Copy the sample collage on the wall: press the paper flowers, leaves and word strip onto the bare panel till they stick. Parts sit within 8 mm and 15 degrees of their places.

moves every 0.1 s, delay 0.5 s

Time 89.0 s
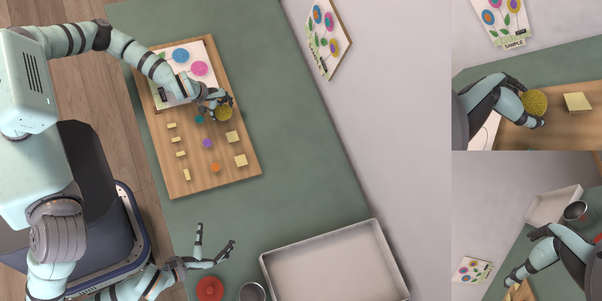C568 R526815319541495591585538464081t513490603i518589604m503590605e420826263 L533853427531589467427500431039t513497605i513428605m505463560e438810464

L479494523
L476496525
L475499526
L475502526e475492519
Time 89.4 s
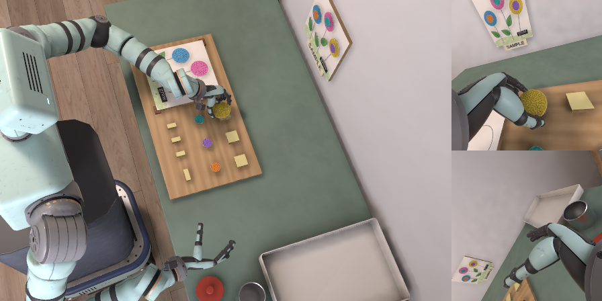C568 R526815319541495591585538464081t513490603i518589604m503590605e420826263 L530851430531589467427500431039t513497605i513428605m505463560e435808468

L478504523e477492516
L482506519e481495511
L487507514e486498507
L491506508e491500503
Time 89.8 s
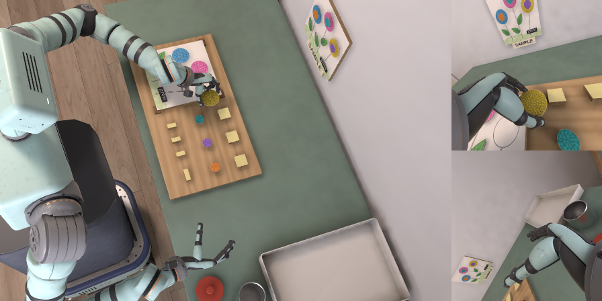C568 R526815319541495591585538464081t513490603i518589604m503590605e420826263 L519849441531589467427500431039t513497605i513428605m505463560e423806476

L495503503e496500501
L498500501500499500500
hold
hold
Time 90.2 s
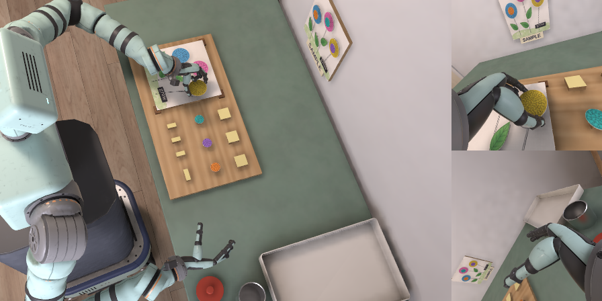C568 R525815319541495591585538464081t513490603i518589604m503590605e420826263 L511852449531589467427500431039t513497605i513428605m505463560e414804481

hold
hold
L499502499
L499505499500501500500
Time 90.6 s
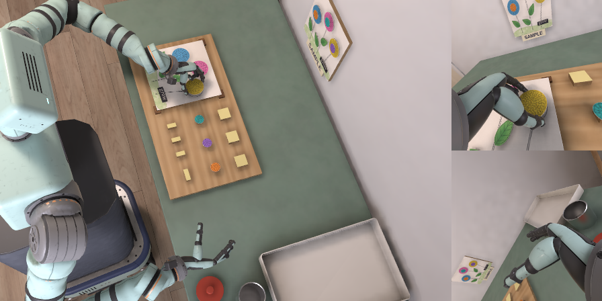C568 R526815319541495591585538464081t513490603i518589604m503590605e420826263 L510854450532589467428500431039t513497605i513428605m505463560e413804481

L499504500
L499502500
hold
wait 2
L500498500t500499500i500501500
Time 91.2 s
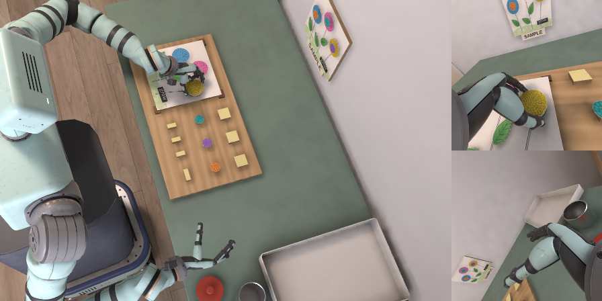C568 R526815319541495591585538464081t513490603i518589604m503590605e420826263 L510855450531589467427500431039t513497605i513428605m505463560e413805481

L500497500t500501500i500499500
L499496499t500502500i500498500
L499492500502500498500t500502500i500498500
L501489502504500496500t500503500i500497500
L508491507t500504500i500494500m500500501
L515495513t500502500m500500502
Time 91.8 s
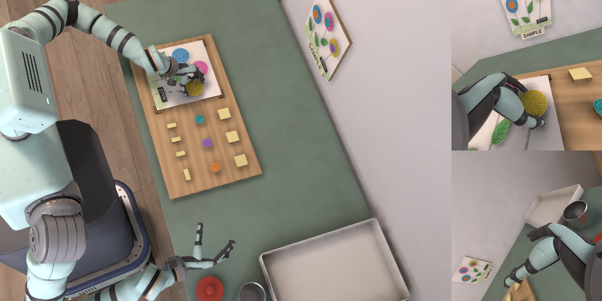C568 R526815319541495591585538464081t513490603i518589604m503590605e420826263 L510856450531589467427500431039t513497605i513428605m505463560e413805481

L516499514500500499500
L513501512
L507504507m500500501
L501505502
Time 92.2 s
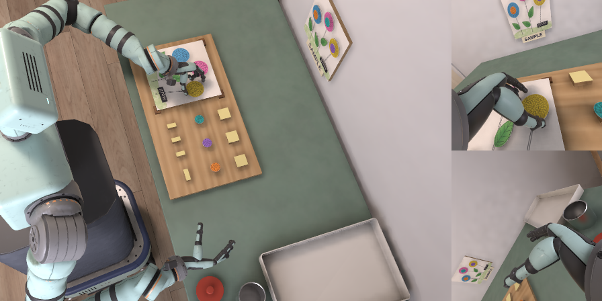C568 R525815319541495591585538464081t513490603i518589604m503590605e420826263 L511853451534589470427504431043t512500605i512424605m505463560e413804481

L499504500
L498503500
L499503499t499500500
Lt498501500
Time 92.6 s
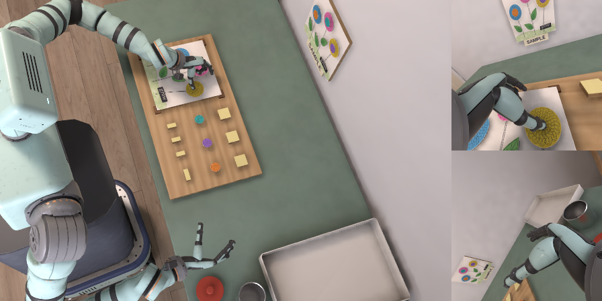C568 R526815319541495591585538464081t513490603i518589604m503590605e420826263 L517853457534589470427505432047t513501605i512420605m505463562e416803480

hold
Lt497501500
L499502499
L499495499e501497502
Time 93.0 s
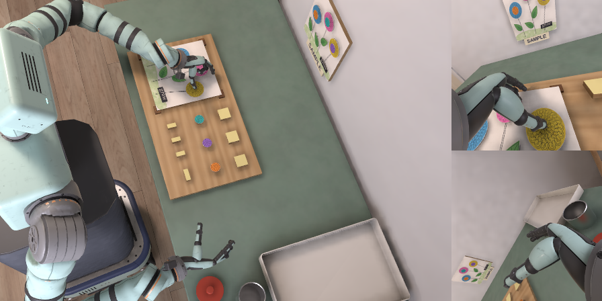C568 R525815319541495591585538464081t513490603i518589604m503590605e420826263 L517854457534589470427505432047t515501605i512420605m505463562e416803480

L500488496t496501499
L501482485t498500499
L501481475t501500500
L500488481
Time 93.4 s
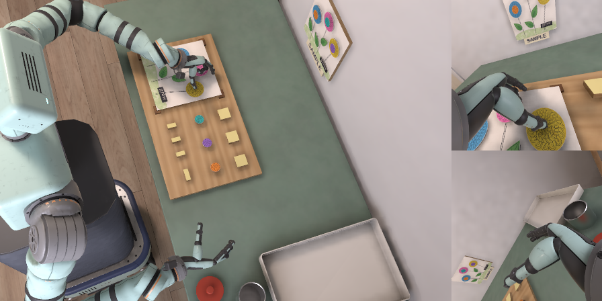C568 R525815319541495591585538464081t513490603i518589604m503590605e420826263 L517854457534589469427504432047t514501605i512420605m505463562e417803480

L500495493
hold
hold
hold
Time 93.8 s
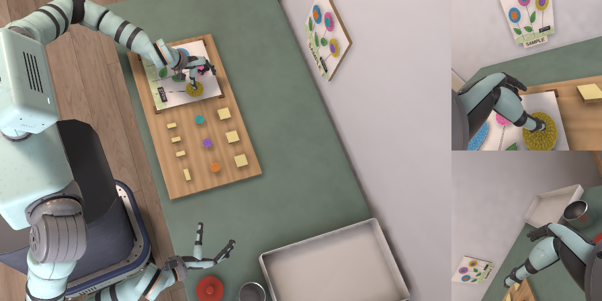C568 R526815319541495591585538464081t513490603i518589604m503590605e420826263 L518848450535589470427505431047t512502604i512420605m505463562e419803480

Lt500501500i500498500
Lt500504500i500495500
Lt500506499i500493499
Lt500507499i500494499
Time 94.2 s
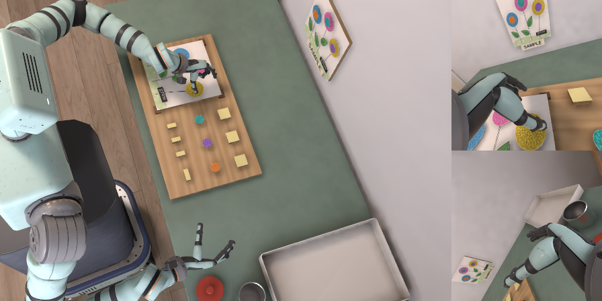C568 R526815319541495591585538464081t513490603i518589604m503590605e420826263 L518848449535589470427505431048t513502604i512420605m505463562e419803480

hold
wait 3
L500497492t500498501i500502501
L500497484t500493501i500507501
L501497474t500490498i500511496
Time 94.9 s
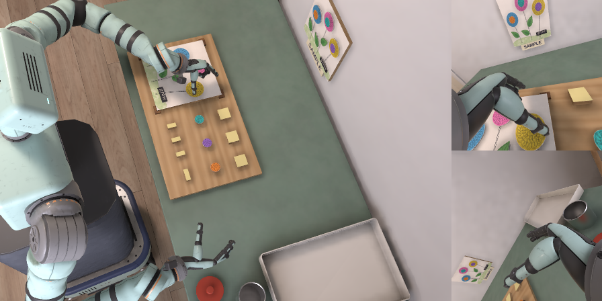C568 R526815319541495591585538464081t513490603i518589604m503590605e420826263 L518848449535589470427505432060t512510603i512411604m505463562e419803480

L503498464499500501500t500489494i500512491e517509485
L504499456i501509488e521511479
L504500451500500501500i501508489e522515473
L504501450500500501500t497502492i500503494e522516470
L504502450499500501500i500503497e521515467
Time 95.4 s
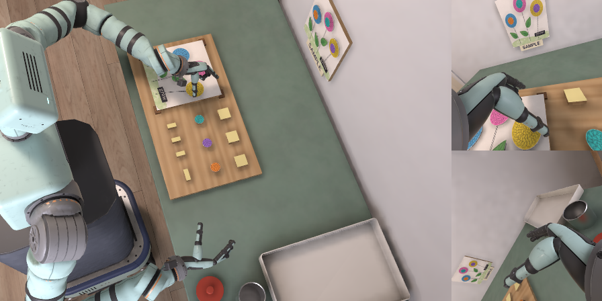C568 R525815319541495591585538464081t513490603i518589604m503590605e420826263 L519847445535589470427505432055t512507604i512417606m505463562e422806477

L504503450t499500488e520513465
L504504450t499498493e520511463
L504505450499500501500t500496495e518510462
L503506451t500497498e516508461
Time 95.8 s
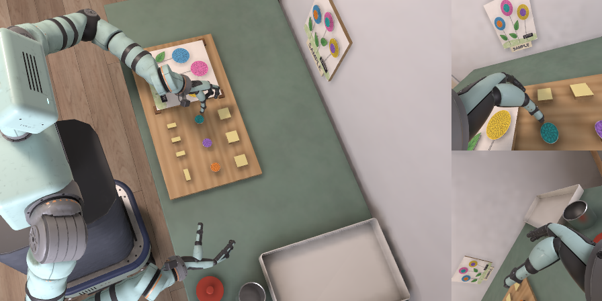C568 R526815319541495591585538464081t513490603i518589604m503590605e420826263 L522847425533589469427504431032t513492607i513431593m505463562e432812466

L503507456t500496500i500504499m500500499e513505464
L503508464t500499499i500500501m500501500e510502469
L501507474i500499500m500500501e507501477
L500506483499500501500m500500501
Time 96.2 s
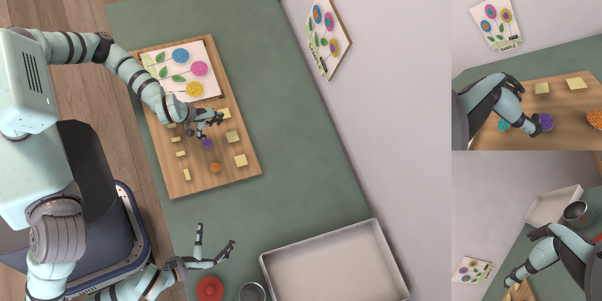C568 R526815319541495591585538464081t513490603i518589604m503590605e420826263 L526850402532589468427502431031t513492592i513433591m505463562e442817450

L499503492i500499500
hold
L499498500
hold
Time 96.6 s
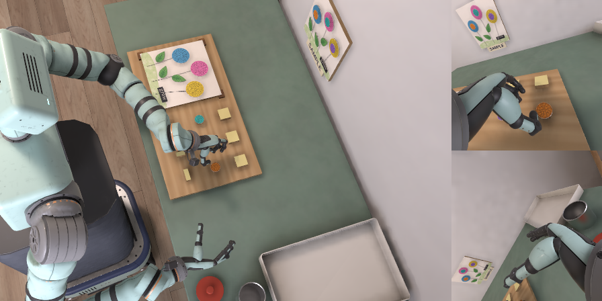C568 R526815319541495591585538464081t513490603i518589604m503590605e420826263 L528854384531589468427501431027t513489591i513434591m505464562e447818437

L499499500t500498500i500503500
L499503500t501492500i501508500
L498507501500500499500i500505500
L498506501t500499500i500501500m500500498
L499502501i500502500m500500499
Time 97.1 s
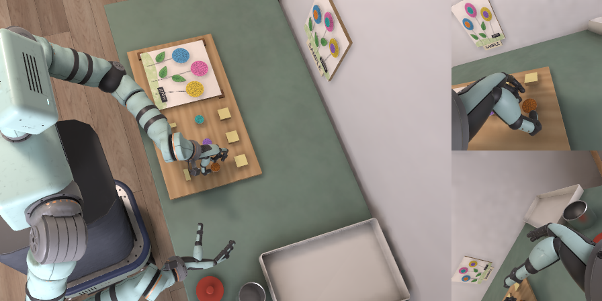C568 R526815319541495591585538464081t513490603i518589604m503590605e420826263 L529855381531589467428500431028t513489590i513432591m505464563e448818434

L499500500t501498500i501505500
Lt501498500m500500501
Lt500497500i500504500
Lt500496500i500502500
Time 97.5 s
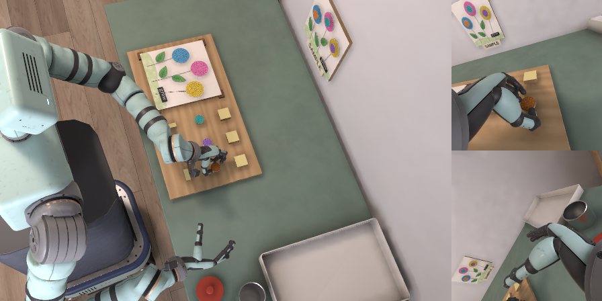C568 R526815319541495591585538464081t513490603i518589604m503590605e420826263 L529858381531589467427500431019t514482590i514438591m505463562e447819434

Li499500500
Lt500501500i500501500
Lt500500499i501503499m500500498
L499499501
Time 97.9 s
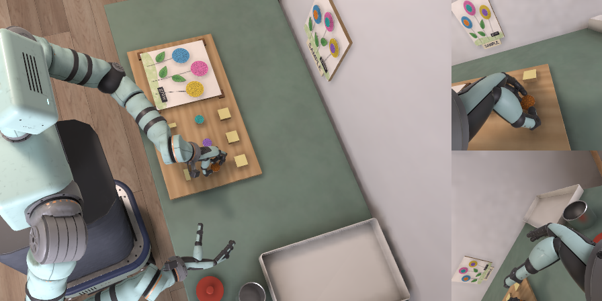C568 R526815319541495591585538464081t513490603i518589604m503590605e420826263 L529858380531589467427500431015t514481591i514443592m505464562e447819434

Lm500500497
Lt500499500
L499498500i500502500m500500498
L499497500
hold
L499497501
L498495501
L498494500
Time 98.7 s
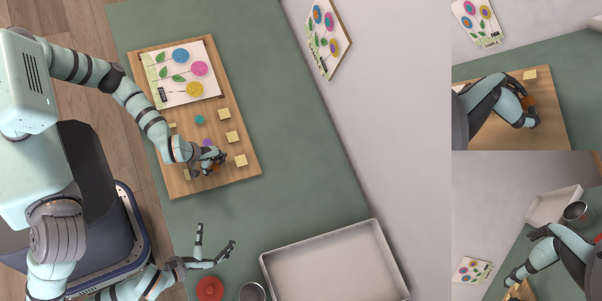C568 R526815319541495591585538464081t513490603i518589604m503590605e420826263 L529858381531589467428500431015t514481590i515443591m505463559e447819434

L499492500
L499490500
L499493501
hold
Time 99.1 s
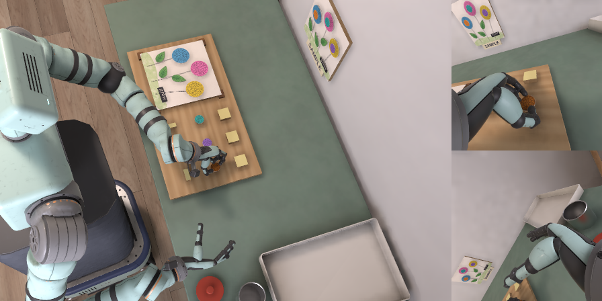C568 R526815319541495591585538464081t513490603i518589604m503590605e420826263 L529857381531589467428500431015t514481591i515444592m505463558e447819434

hold
hold
L498497505
L496495511
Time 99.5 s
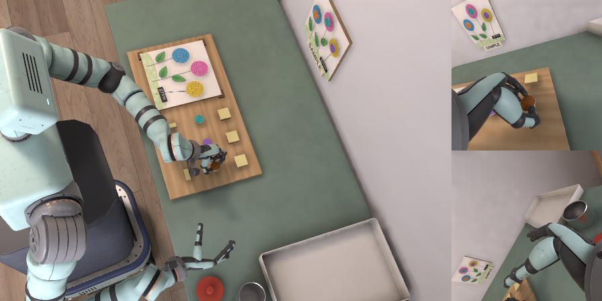C568 R526815319541495591585538464081t513490603i518589604m503590605e420826263 L528855381531589467427500431014t514481591i515444592m505463558e447819434

L494495518501500501500e497498517
L493495525
L492495530
L491495533501500501500
L491495534e489496527
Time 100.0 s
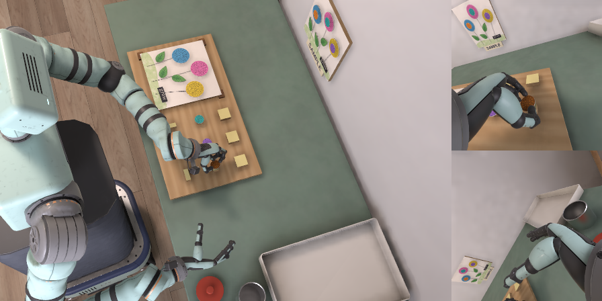C568 R526815319541495591585538464081t513490603i518589604m503590605e420826263 L528854383531589467427500431014t514481591i515444592m505463558e446819436

L491496534501500501500e488494528
L491497534e487494527
L491497534501500501500
L491497535
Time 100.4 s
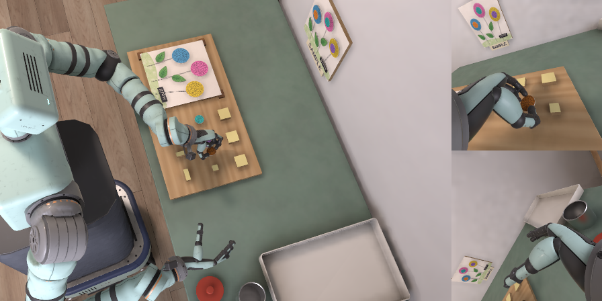C568 R526815319541495591585538464081t513490603i518589604m503590605e420826263 L524852395530590469427500431014t514481591i515444592m505463558e442819447

L491497534501500501500
L491497534e485489524
L491498534501500501500e484487524
L490498534e483488522
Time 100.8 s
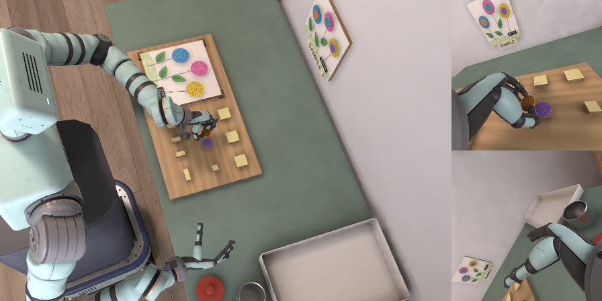C568 R526815319541495591585538464081t513490603i518589604m503590605e420826263 L519851410529591470427500431014t514481591i515444592m505463558e435816459

L490498535501500501500e483488521
L491498534501500501500e483487520
L491499534501500501500e483487518
L491499534501500501500e483486517
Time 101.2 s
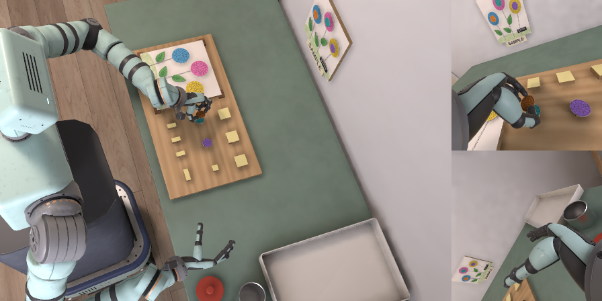C568 R526815319541495591585538464081t513490603i518589604m503590605e420826263 L515851425528592471427500431014t514481591i515444592m505463558e427812469

L491499534e483486516
L491500534501500501500e483486514
L491500534e484486513
L491500534501500501500e485485512
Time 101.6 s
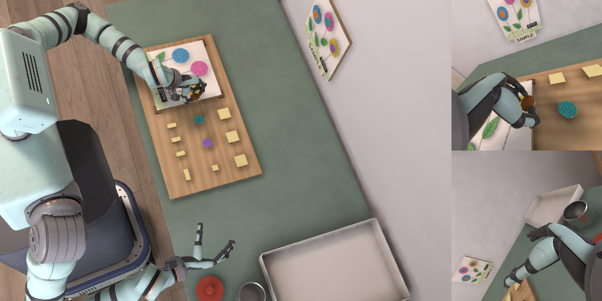C568 R526815319541495591585538464081t513490603i518589604m503590605e420826263 L510851443526593472427500432014t514481591i515444592m505463558e419806478

L491501534e485486510
L491501533501499500500e486487509
L490502533502499501500
L491503530
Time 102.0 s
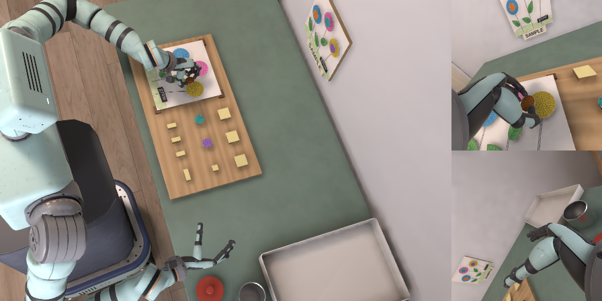C568 R525815319541495591585538464081t513490603i518589604m503590605e420826263 L506851456525593473427500432014t514481591i515444592m505463558e411800484

L493503525
L495503518
L496502513501500500500
hold
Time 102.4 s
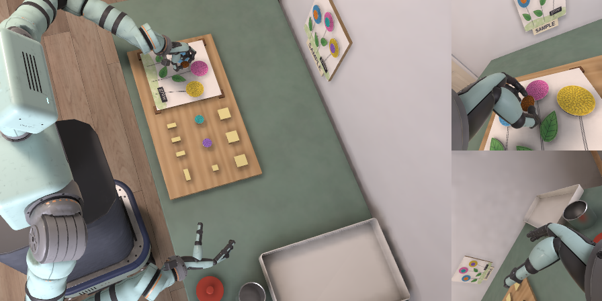C568 R525815319541495591585538464081t513490603i518589604m503590605e420826263 L501852471524594475428500431014t514481591i515444592m505463558e404794488

L499499501
hold
hold
L499498499
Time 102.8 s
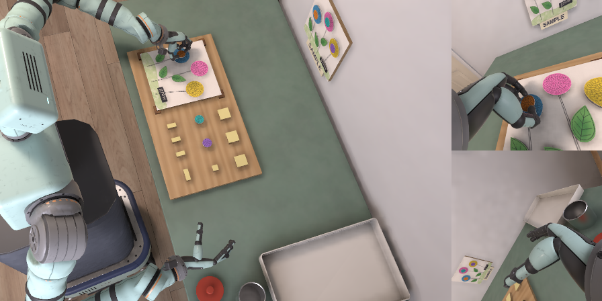C568 R526815319541495591585538464081t513490603i518589604m503590605e420826263 L499854480524594476428500431014t514481591i515444592m505463558e401791489

hold
L499498498
hold
hold
L499498499
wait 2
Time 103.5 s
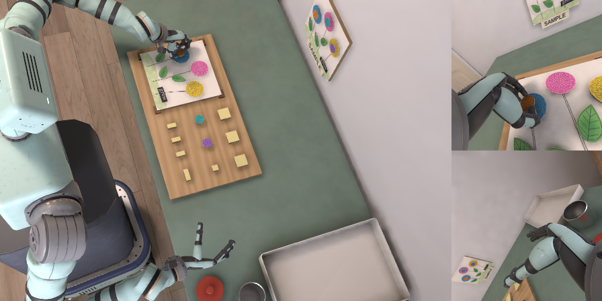C568 R525815319541495591585538464081t513490603i518589604m503590605e420826263 L498854480523594476428500431014t514481591i515444592m505463558e401791489

L500502500502501508500
L501507500504501515500
L501506500503501510500
L500504500501500503500
L499502499
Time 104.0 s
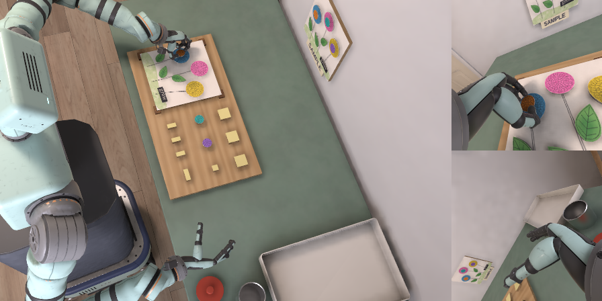C568 R526815319541495591585538464081t513490603i518589604m503590605e420826263 L498854480523594476428500431014t514481591i515444592m505463558e401791489

L498502499
hold
hold
L499503499
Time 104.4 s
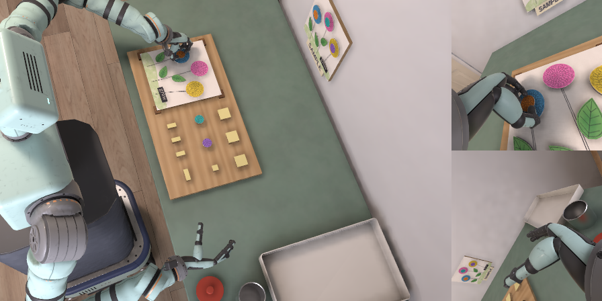C568 R526815319541495591585538464081t513490603i518589604m503590605e420826263 L499858480510597478427492432014t514481591i515444592m505463558e407791489

Li500501500
Lt500501500i500499500
L498502499t500502500i500498500
L498501499t500503501i500498501
L498499499t500503501i500498501
L498498499t499505500i499492501m500500501
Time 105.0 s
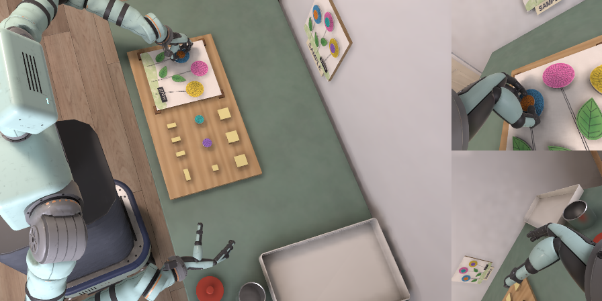C568 R525815319541495591585538464081t513490603i518589604m503590605e420826263 L498858480510597479427492432014t514480590i515444591m505463558e407791488

L498497499501500500500t499505500i498490501m500500502
L498492499504500498500i498490500m500500503
L500489499506500496500i498493500
L506490504507500496500i500499500m500500502
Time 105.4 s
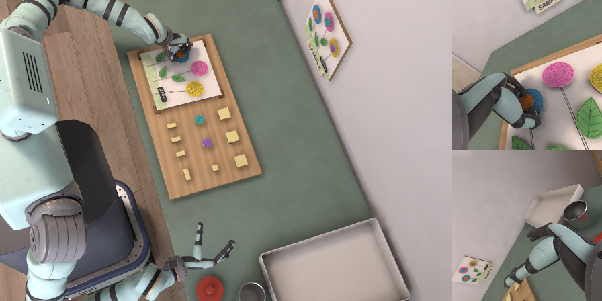C568 R526815319541495591585538464081t513490603i518589604m503590605e420826263 L498858480510597479427492432018t514483591i515442591m505463558e407791488

L512493510508500496500i500502500
L512498510507500496500
L508502507505500497500i500502500
L503504503
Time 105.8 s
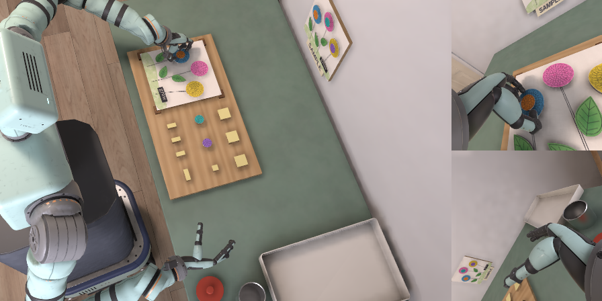C568 R526815319541495591585538464081t513490603i518589604m503590605e420826263 L498856480512598484427498431028t513488591i513431591m505464561e406791489

L500505501
L499504500
L499504500
hold
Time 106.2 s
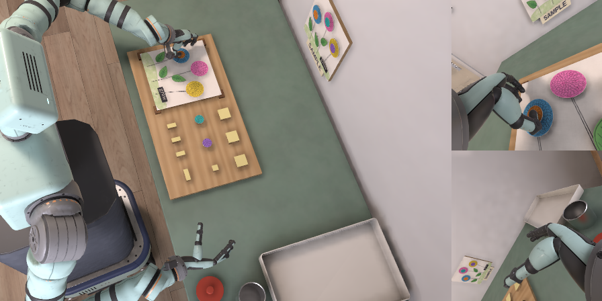C568 R526815319541495591585538464081t513490603i518589604m503590605e420826263 L503855484516598494427508432027t513488591i513433591m505464562e408793487

hold
hold
L500496500t499502501i500499500
L500489498
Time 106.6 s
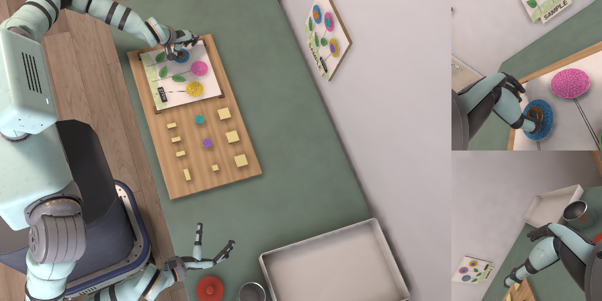C568 R525815319541495591585538464081t513490603i518589604m503590605e420826263 L503857485517598494427508432026t514487590i513433591m505464562e409794487

L501485488499500499500e501493502
L502485475497500498500
L504487462495500497500t500500499
L505491453494501497500
L506495449494501498500
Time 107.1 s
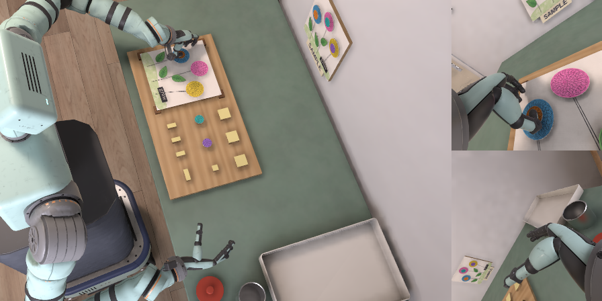C568 R525815319541495591585538464081t513490603i518589604m503590605e420826263 L503856485516598494427508432027t513488591i513433591m505464562e409793487

L506497449494500498500e517516487
L506499449494500497500e517517485
L505500448494501497500e517519482
L505502448494501497500e517521479
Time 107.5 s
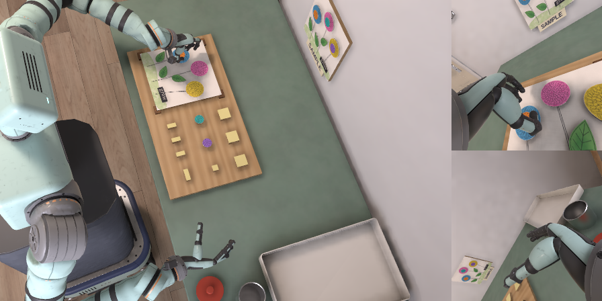C568 R525815319541495591585538464081t513490603i518589604m503590605e420826263 L506850472520597489428507431028t513489591i513433591m505464562e412795486

L506505450494500497500e516521477
L505507455494500498500
L504507462495500498500
L502507473496500498500
